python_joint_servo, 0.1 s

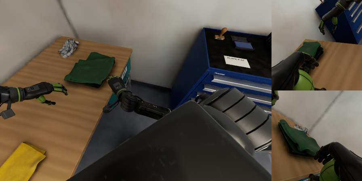R joints 3 21 -40 123 -34 -61 52, 461 -101 868, 56 -1 -83, 83 1 56, 39, tips 14 20 124, 21 74 125, 4 75 125, -13 75 122, -27 76 109. L joints 99 47 -127 84 -21 37 96, 517 176 901, 4 -20 -98, -24 95 -20, 60, tips 15 -9 124, 21 -84 125, 4 -84 125, -13 -85 122, -28 -87 109. Torso joints 428. Base. Head -31 57. Camera 82 -35 1384, 46 -28 -84, -52 -85 0
right.servo_j([0.052, 0.360, -0.692, 2.146, -0.594, -1.073, 0.901])
right.gripper.move(0.039)
right.move_thumb(0.014, 0.020, 0.124)
right.move_index(0.021, 0.074, 0.125)
right.move_middle(0.004, 0.075, 0.125)
right.move_ring(-0.013, 0.075, 0.122)
right.move_little(-0.027, 0.076, 0.109)
left.servo_j([1.730, 0.813, -2.213, 1.466, -0.363, 0.649, 1.675])
left.gripper.move(0.060)
left.move_thumb(0.015, -0.009, 0.124)
left.move_index(0.021, -0.084, 0.125)
left.move_middle(0.004, -0.084, 0.125)
left.move_ring(-0.013, -0.085, 0.122)
left.move_little(-0.028, -0.087, 0.109)
torso.move(0.428)
base.move(0.000, 0.000, 0.000)
head.move(-0.548, 1.001)

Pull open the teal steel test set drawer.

right.servo_j([0.051, 0.446, -0.658, 2.154, -0.503, -1.000, 0.902])
right.gripper.move(0.040)
right.move_thumb(0.015, 0.020, 0.124)
right.move_little(-0.027, 0.077, 0.109)
left.move_thumb(0.015, -0.010, 0.124)
left.move_ring(-0.012, -0.085, 0.122)
left.move_little(-0.028, -0.086, 0.109)
